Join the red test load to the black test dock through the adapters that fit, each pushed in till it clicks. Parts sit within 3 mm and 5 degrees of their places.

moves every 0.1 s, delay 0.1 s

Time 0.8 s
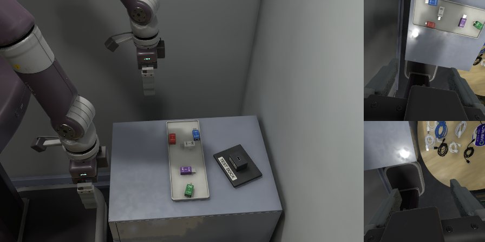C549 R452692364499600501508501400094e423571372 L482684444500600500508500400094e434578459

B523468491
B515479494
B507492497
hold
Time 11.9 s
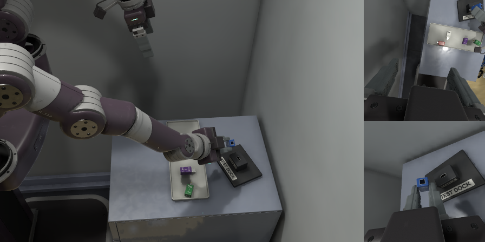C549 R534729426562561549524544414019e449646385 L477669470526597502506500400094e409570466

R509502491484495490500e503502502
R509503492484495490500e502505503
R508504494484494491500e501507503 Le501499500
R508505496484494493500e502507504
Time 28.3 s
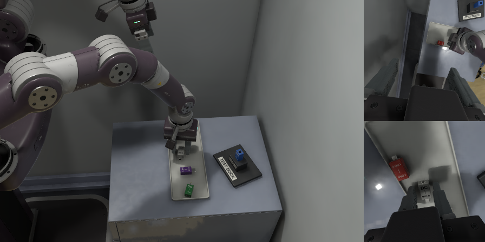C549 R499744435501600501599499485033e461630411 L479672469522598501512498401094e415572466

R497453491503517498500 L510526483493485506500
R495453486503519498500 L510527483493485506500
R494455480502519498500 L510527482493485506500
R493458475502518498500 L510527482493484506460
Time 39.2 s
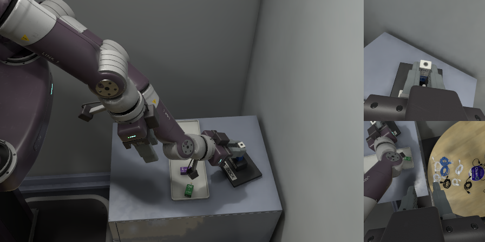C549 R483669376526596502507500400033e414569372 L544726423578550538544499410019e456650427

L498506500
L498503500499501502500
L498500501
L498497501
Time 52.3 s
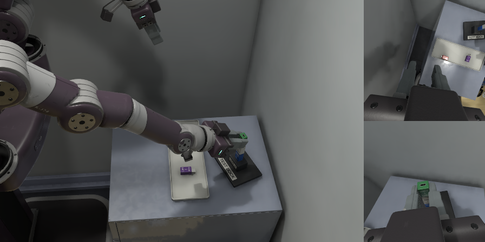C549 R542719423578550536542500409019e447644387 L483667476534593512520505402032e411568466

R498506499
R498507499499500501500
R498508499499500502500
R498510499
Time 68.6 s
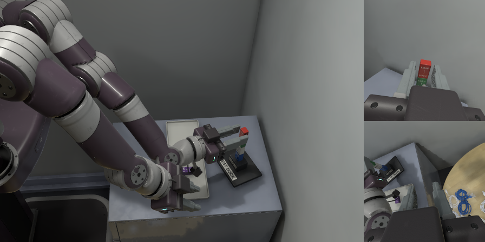C549 R507699365557580519501523403032e436594362 L541708422590510542542500409032e445656426

L467481485
L466476485
L469472487
L476474490
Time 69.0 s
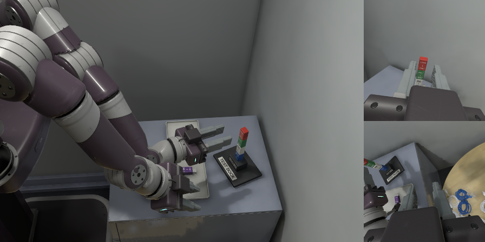C549 R507699364557580519501523403032e436594362 L527699415590510542542500409032e437643422

L484480494
L492488498
hold
hold
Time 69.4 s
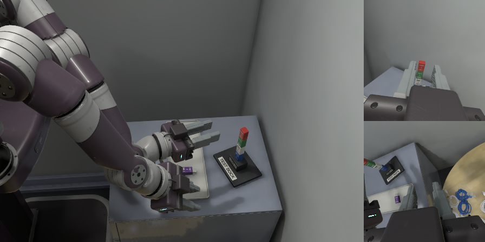C549 R507699365557580519501523403032e436594362 L522692413590510542542500409032e434638422

hold
hold
hold
hold
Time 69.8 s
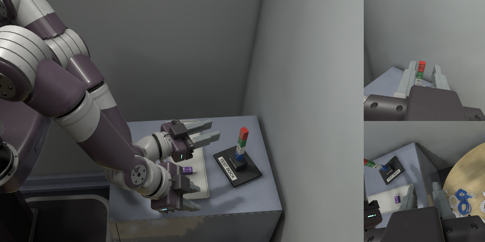C549 R507699365557580519501523403032e436594362 L522692413590510542543500410032e434638421

hold
hold
hold
hold
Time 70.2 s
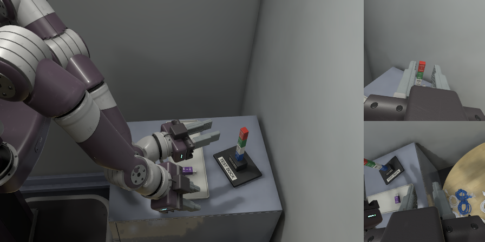C549 R507699365557580519501523403032e436594362 L522692412590510542543500410032e434638421

done
